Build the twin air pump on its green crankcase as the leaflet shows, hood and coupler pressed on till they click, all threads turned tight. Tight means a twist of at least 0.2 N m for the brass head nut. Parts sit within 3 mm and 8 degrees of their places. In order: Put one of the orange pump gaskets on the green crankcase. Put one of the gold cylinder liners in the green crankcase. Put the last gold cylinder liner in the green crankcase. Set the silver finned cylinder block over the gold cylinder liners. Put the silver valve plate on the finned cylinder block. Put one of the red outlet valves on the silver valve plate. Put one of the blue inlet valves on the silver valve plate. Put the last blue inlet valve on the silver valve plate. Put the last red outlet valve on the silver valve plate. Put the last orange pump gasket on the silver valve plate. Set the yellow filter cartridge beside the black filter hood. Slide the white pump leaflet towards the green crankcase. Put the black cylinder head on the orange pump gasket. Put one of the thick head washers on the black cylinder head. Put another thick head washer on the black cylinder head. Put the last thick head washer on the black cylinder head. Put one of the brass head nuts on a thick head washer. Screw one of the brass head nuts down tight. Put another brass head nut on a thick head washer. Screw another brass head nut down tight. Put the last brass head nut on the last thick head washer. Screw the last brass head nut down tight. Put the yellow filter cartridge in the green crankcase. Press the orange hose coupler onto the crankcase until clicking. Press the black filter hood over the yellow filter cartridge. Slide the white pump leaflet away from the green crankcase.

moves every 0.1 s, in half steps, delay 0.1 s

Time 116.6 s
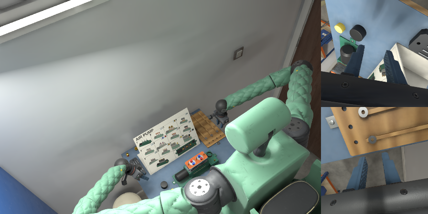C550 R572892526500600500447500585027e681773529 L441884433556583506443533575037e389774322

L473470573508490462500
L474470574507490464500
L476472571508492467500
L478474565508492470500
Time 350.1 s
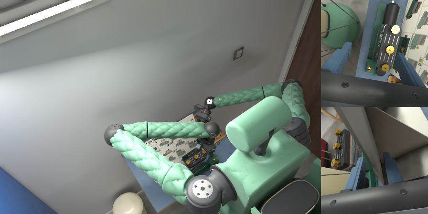C550 R527872503447550431452550572032e674804523 L530844441477596486447500585079e421769433

R499496497500500500497
hold
R499498497502500501497
hold
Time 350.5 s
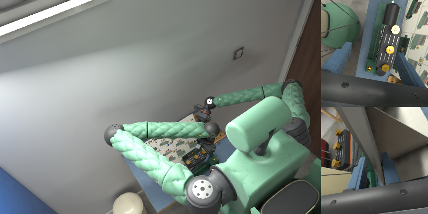C550 R527872503447550431452550572026e674804522 L530844441477596486447500585079e421769433

R499498497500500500497
hold
R499496497500500500497
hold
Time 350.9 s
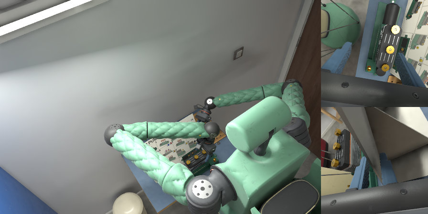C550 R527872504447549431452550572020e674804522 L530844441477596486447500585079e421769433

R499498497501500498497
hold
R499496497500500500497
hold
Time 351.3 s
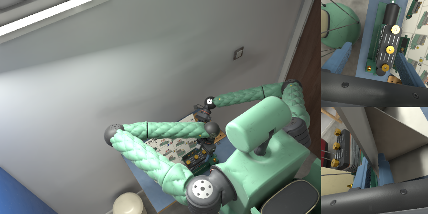C550 R527872504448550431452550572014e674804523 L530844441477596486447500585079e421769433

R501498496500500500497
hold
R499498497500500500497
hold
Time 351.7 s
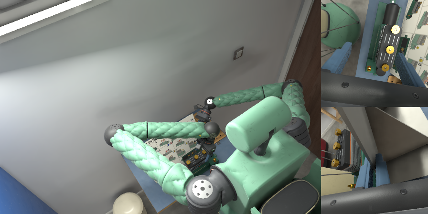C550 R527872503447550431452550572003e674804522 L530844441477596486447500585079e421769433

hold
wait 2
R494496506
R488496514
R484496520
